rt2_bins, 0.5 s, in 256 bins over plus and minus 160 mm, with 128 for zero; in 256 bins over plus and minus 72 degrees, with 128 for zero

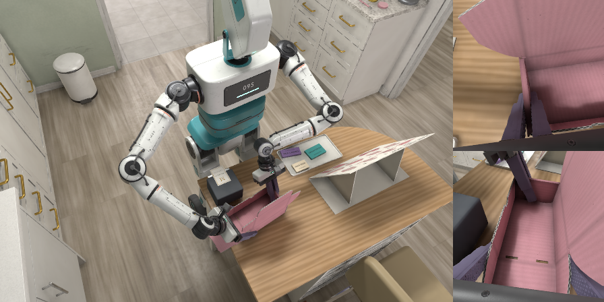R 450 -188 20, -3 71 -70, 100 4 0, 116. L 434 -22 19, 47 2 -88, 4 -100 0, 10. Base. Camera 834 -520 1183, -50 31 -81, 52 85 1

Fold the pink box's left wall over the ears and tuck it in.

0 128 128 128 128 128 128 1 128 128 132 128 128 128 242 128 128 128
